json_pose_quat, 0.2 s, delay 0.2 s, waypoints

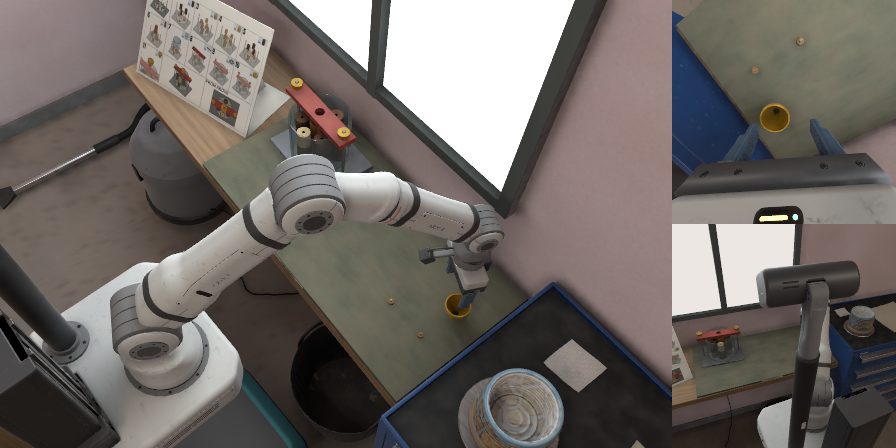R 601 -271 121, 0 1 -100, 48 87 1, 74. Base. Camera 8 -555 1285, 36 41 -84, 75 -66 0
{"arm": {"position": [0.601, -0.271, 0.121], "rotation": [0.002, -0.250, -0.968, -0.004], "gripper": 0.074}, "base": [0.000, 0.000, 0.000]}

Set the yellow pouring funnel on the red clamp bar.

{"arm": {"position": [0.598, -0.288, 0.104], "rotation": [0.003, -0.240, -0.971, 0.001]}, "base": [0.000, 0.000, 0.001]}
